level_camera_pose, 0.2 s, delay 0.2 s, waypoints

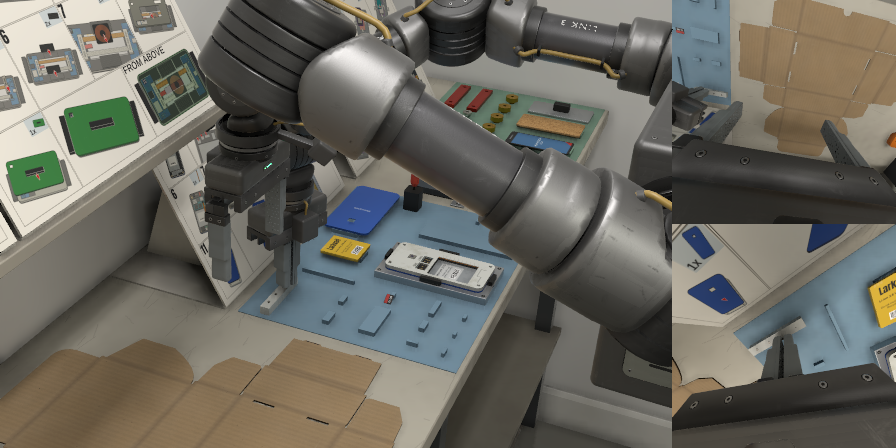R -42 790 1263, 0 100 0, 69 0 73, 3. L -78 609 1038, 0 100 0, -43 0 -90, 110. Base. Camera 823, 2 49 87, 100 -4 0
R490697566500600500569500573003 L481652510500600500457500410110 B500500500

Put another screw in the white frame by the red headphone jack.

R509695579500600500558500582000
